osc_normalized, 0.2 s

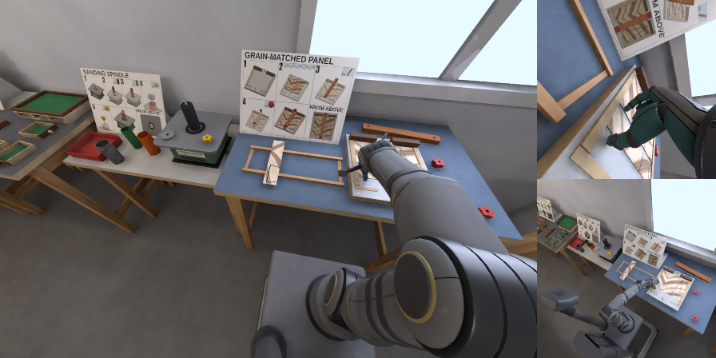R 451 -77 898, 4 -37 -93, 100 0 4, 33, tips 13 8 105, 13 71 106, 5 37 61. Base. Camera 12 172 1371, 59 11 -80, 18 -98 0

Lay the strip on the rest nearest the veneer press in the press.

[0.003, -0.094, 0.050, -0.002, -0.038, 0.000, 0.16, 0.000, 0.000, 0.000, 0.000, 0.000, 0.000, 0.000, -0.001, 0.006, 0.000, 0.000, 0.000]
